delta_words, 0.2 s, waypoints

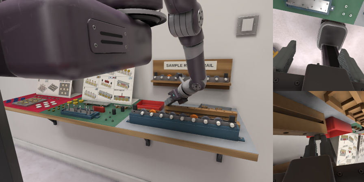R 164 260 787, -40 61 68, -86 0 -51, 12. L -305 15 715, 0 100 0, 91 0 -41, 94. Base. Camera 326, -1 24 97, 100 4 0

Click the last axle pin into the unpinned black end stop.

R up 1 close 12 L right 0 tipaway 0 B500500500
